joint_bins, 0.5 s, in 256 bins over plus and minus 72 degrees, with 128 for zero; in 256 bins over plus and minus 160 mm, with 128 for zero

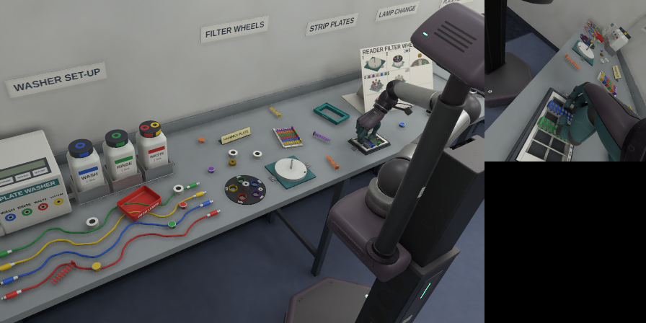R joints 79 72 62 72 -28 85 -114, 422 -306 21, -2 0 -100, -1 100 0, 9, tips 18 30 107, 18 64 108, 6 45 70, -10 40 63, -22 40 57. Torso joints 641. Base. Camera -414 889 1007, 63 -44 -64, -53 -85 6

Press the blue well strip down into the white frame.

128 128 128 128 128 127 128 8 127 132 128 128 124 128 128 127 129 128 128 129 129 127 130 128 128 128 128
